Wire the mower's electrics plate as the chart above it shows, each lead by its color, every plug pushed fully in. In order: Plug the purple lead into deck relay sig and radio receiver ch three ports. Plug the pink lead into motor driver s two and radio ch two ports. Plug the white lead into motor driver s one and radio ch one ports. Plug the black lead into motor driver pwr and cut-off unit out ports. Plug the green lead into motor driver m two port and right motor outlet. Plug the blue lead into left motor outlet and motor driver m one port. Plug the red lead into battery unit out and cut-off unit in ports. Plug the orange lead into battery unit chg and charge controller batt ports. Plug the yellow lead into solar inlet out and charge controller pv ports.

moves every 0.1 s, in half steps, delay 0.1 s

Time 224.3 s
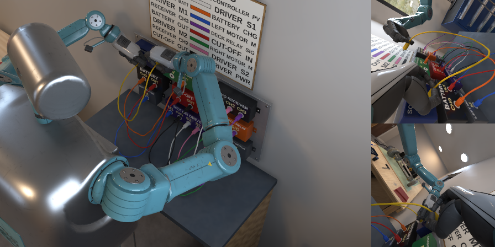C548 R480732527474582551425450542000t518537606i519554608m506544568e525731430 L463758557534592519421517559000t518463606i519446608m506455565e371733530

hold
hold
R498516499495504494500
R497536497491508489500 Lt500499499i500501499m500501502
R494560494484514483500 L503498505t499505502i499494500m500501505
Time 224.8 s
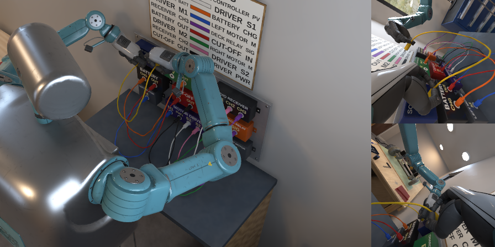C548 R479734526478584550424453545000t518537606i519554608m506544568e526731430 L463758557534592519421517559000t518463606i519446608m506455565e370733529

R493578496480518475500 L503494503t499508502i498490500m500500506
R496582501479520473500 L497482497t499508502i498489500m500500506
R498574508482518476500 L490472491498500499500t499507501m500500502
R500552513486514483500 L487464481497502497500t499503499i499498500m500500502
R505532516493510489500t500503499i501497499 L488460477494506494500t500500499m500500502
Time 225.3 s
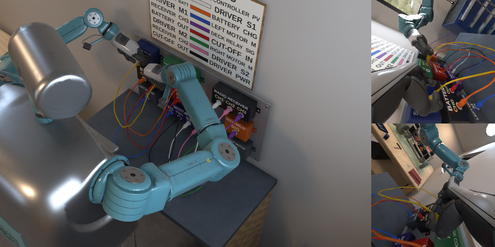C548 R479754526503593537425477562000t518537606i519554608m506544568e525731431 L462754555535592518421518558011t518472608i517435607m506456572e369732530

R509518518496504492500t500502499 L496460478488514490500i500501500m500500503
R513512519497502495500 L506460481483518486500m500500502
R514506517 L511462485482520484500
R510504514 L513462485482522484500
R507500511 L510468486483518486500
